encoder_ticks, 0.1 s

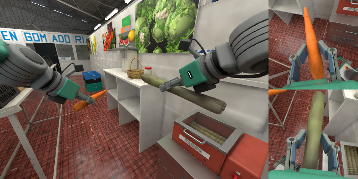R joints 154 51 62 134 84 53 68, 440 -181 1429, 76 32 -57, 39 -92 0, 36. L joints 166 8 19 117 33 -12 124, 519 110 1360, 56 -44 -71, -62 -79 0, 23. Torso joints 496. Base. Head -8 20. Camera 132 -20 1540, 93 -13 -34, -14 -99 0
3802,2626,2753,3572,3009,2651,2822,36,3940,2137,2260,3381,2421,1907,3462,23,496,0,0,2048,1957,2275

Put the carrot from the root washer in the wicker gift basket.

3801,2622,2754,3570,3009,2651,2823,26,3939,2140,2258,3380,2420,1906,3461,0,496,34,13,2052,1958,2275
